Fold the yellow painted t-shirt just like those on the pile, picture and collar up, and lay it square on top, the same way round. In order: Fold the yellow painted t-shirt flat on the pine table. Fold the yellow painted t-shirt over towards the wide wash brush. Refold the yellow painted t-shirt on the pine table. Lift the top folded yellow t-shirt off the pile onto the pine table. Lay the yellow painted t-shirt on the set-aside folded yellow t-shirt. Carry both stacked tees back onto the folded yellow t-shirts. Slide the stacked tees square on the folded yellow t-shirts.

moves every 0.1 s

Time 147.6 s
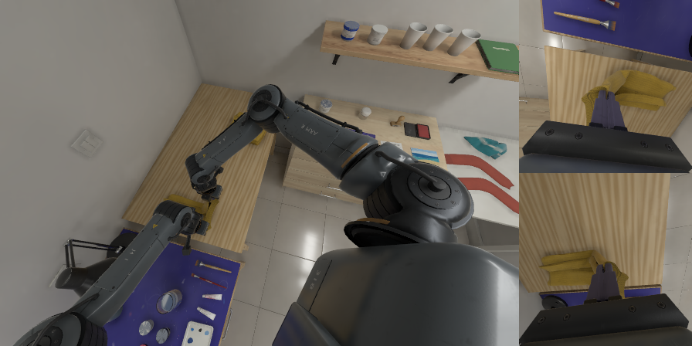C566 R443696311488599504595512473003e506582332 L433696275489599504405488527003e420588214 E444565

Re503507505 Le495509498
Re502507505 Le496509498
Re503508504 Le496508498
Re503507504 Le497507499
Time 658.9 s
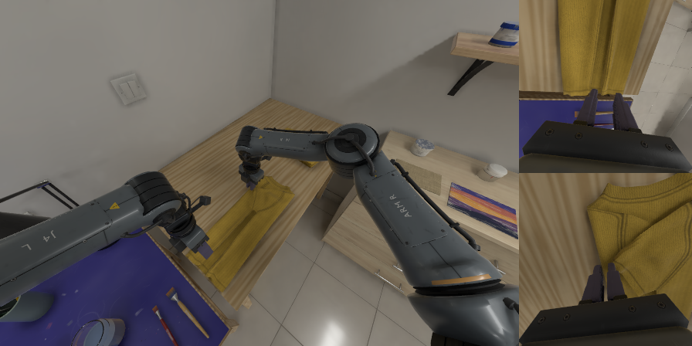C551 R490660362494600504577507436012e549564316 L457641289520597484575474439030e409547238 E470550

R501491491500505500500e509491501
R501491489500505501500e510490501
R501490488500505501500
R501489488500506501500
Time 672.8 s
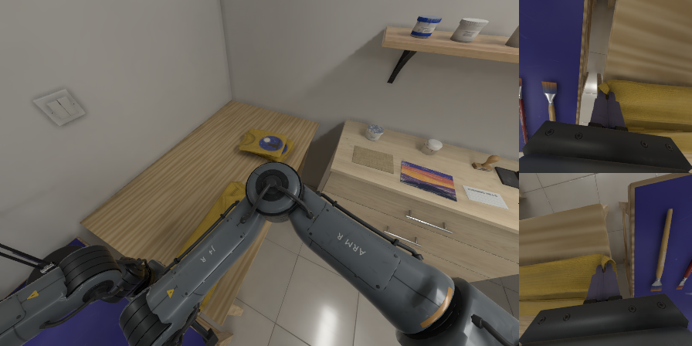C551 R449665259488598518453510412004e505568293 L423665271503599510547490588004e381566210 E470550

R497500493505500499500 L497500493505500499500
R497500494505500499500 L497500493505500499500
R497500494504500499500 L497500494505500500500
R497499494504500500500 L497500495504500500500
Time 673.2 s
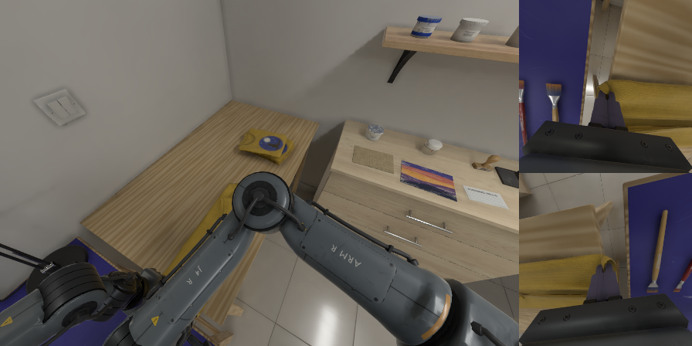C551 R447665256490596524454517413003e500568287 L421665268503598518547483587004e378567203 E470550

R497499495504500500500 L498500495504500500500
R498500496503500500500 L498500495503500500500
R499500497 L498500497502500500500
hold
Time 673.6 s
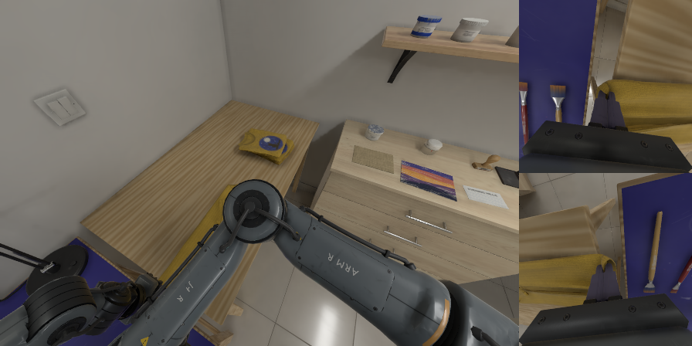C551 R446665254489595528454521414003e497568283 L420665267504598522547479586004e376568198 E470550

hold
hold
hold
R500501502 L500500502 B499501500
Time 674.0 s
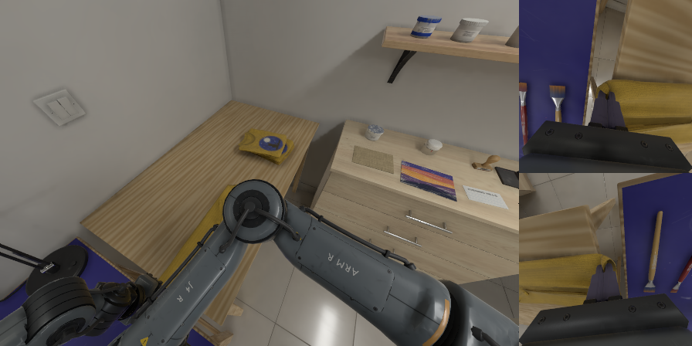C551 R446665254489595528454521414003e497568283 L420665267504597522547479586004e376568198 E470550

R501500505 L501500505 B497503500
R501500507 L501500507 B495504500
R501500508 L501500509 B493506500
R502500511 L502500511 B491507500
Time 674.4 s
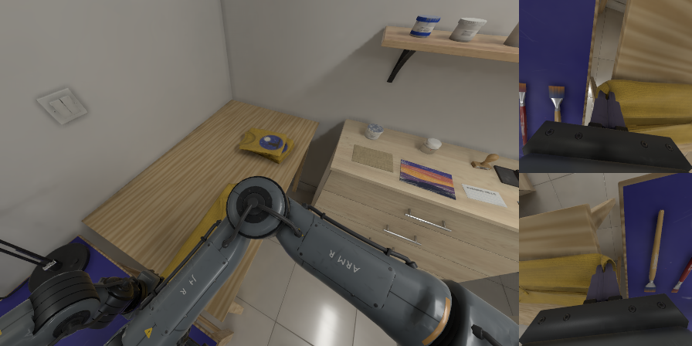C551 R446665257489595528454520414003e498568285 L421665269504597522547479586004e377568200 E470550

R502500513 L502500513 B489508500
R502501514 L502500514 B489509500
R502501514 L503500514 B489509500
R502500514 L501500514 B489509501
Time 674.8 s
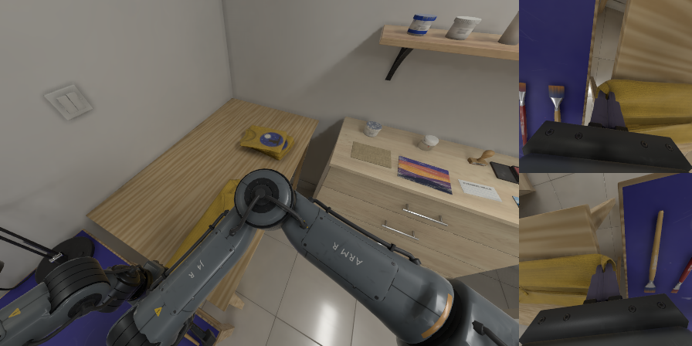C551 R448665263489595528454520414003e502567289 L422665276504597522547479586004e379568206 E470550

R503500513 L502500513 B490508501
R502500511e504495504 L502500511e505497511 B491507500
R501500510 L502500510 B492506500
R501500508 L501500508 B494505500
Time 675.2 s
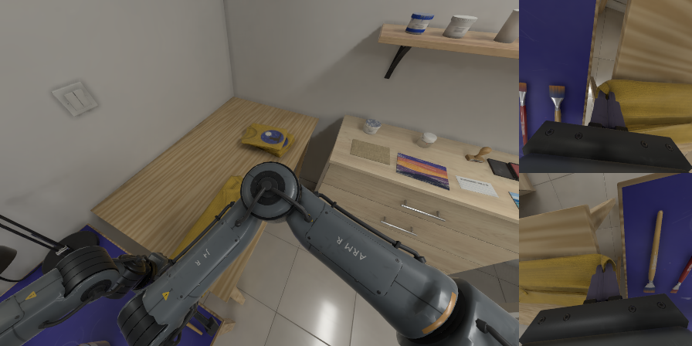C551 R448665269489595528454521414003e504566291 L423665281504597522547479586004e381567211 E470550

R501500505 L500500505 B496503500
R501499503 L500500503
R502499503 L503500503 B499501502
R505500506500501499500 L505500507500501500500 B499502505
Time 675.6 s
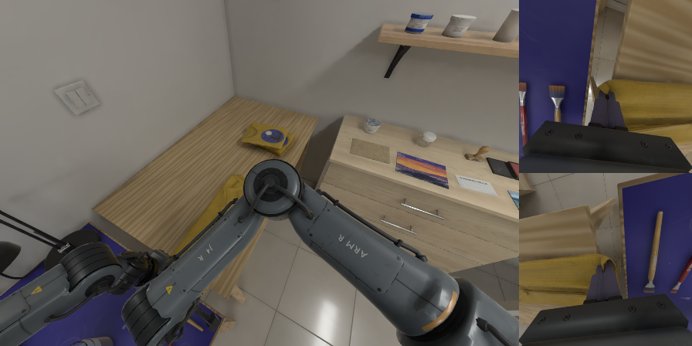C551 R449665270489595528454521414003e505566293 L424665283504597522547479586004e382568212 E470550

R507500509500502499500 L507500510500502500500 B497504509
R508500512500503500500 L510500514500503500500 B495505513
R511500515501503500500 L513500517500503500500 B494506516
R514501517501503500500 L515500520500504500500 B493507519
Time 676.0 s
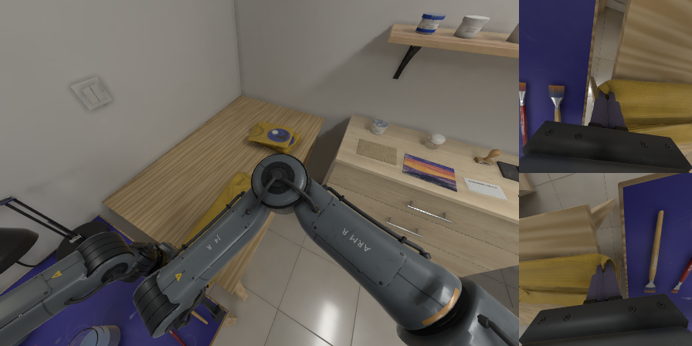C551 R453665275491595529451521416003e509565296 L428665289504598522550479584004e386568219 E470550

R514500518500504500500 L516500522500504500500 B493507520
R514500517500504500500 L516500522500504500500 B493507520
R514500517500504500500 L516500521501504500500 B493507519
R513500516500504500500 L515500518501503500500 B494507517
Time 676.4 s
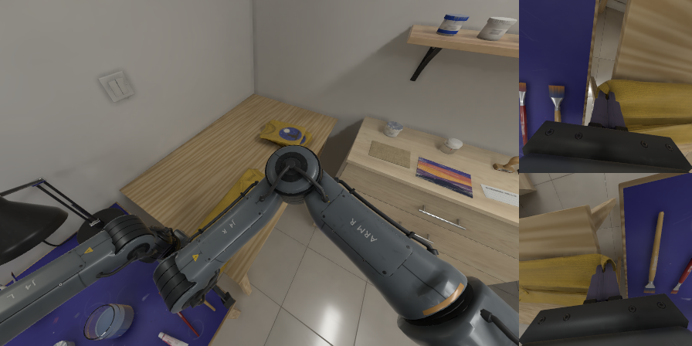C551 R459665282492595530446521418003e515565301 L435665297506598521555479581004e392569226 E470550

R511500513500503500500 L513500515500503499500e512499514 B495506515
R509500511500502500500 L510500513e511496512 B496504512
R506500507e505496503 L506499509500501500500e506499507 B497503508
R504500504500501499500 L504500504e504501504 B498501504
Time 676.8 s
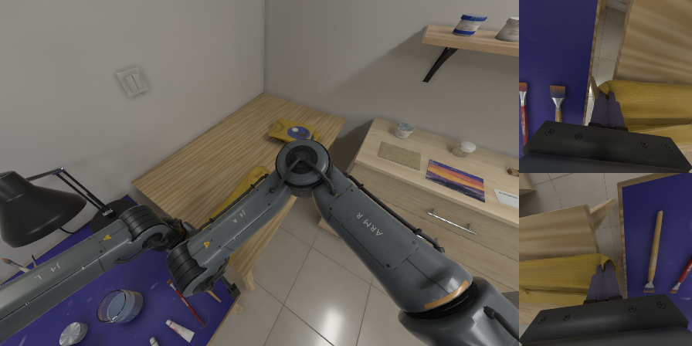C551 R464665288494595530443521421003e520564304 L440665304507597521557479579004e397569233 E470550

hold
R500500500500500500500
hold
hold
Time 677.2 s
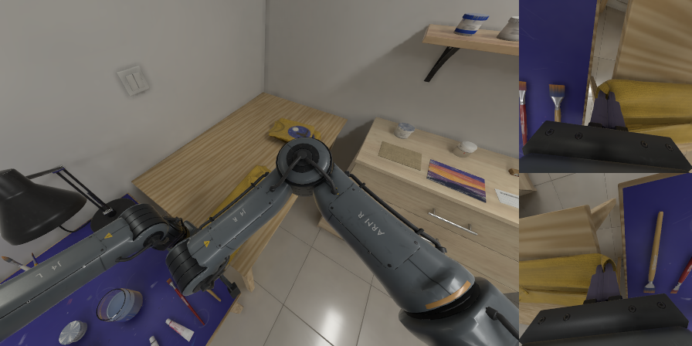C551 R464664288494595530443521421003e520563304 L441664304507598521558479579004e397568233 E470550

hold
hold
hold
hold
R499500499501500499510 L498500499501500499510
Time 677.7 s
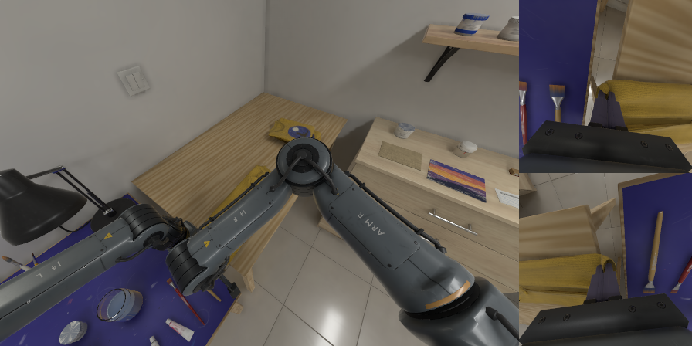C551 R464664288494595530443521421003e520563304 L440664304507598521558479579004e397568233 E470550

R499500497501501498519e491494493 L497500498501500499518
R498500496501501498500e490493492 L497500497501500498500
R497499497502500497524e488498491 L497499498502500497528
R497499497502500496500e486498489 L497500497503501496500
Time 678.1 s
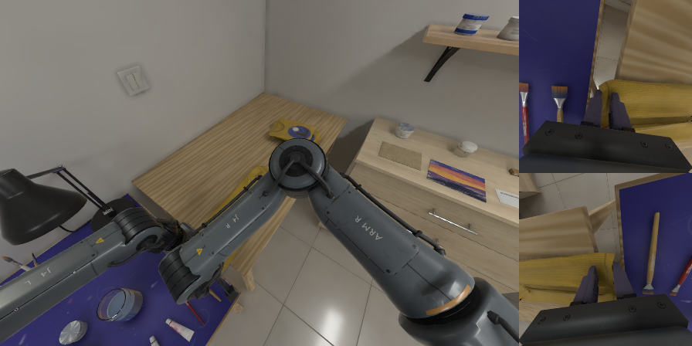C551 R463664287498595532443525422032e516562301 L439664303510597523557475579025e394568230 E470550

R497500496502501496510e484494486 L498500496503501496517
R498500496503501496500e484492485 L498500496503500496500
R498499497503501496508e485493485 L498499497503501496508
R498499498502501495500 L498499497502501496500
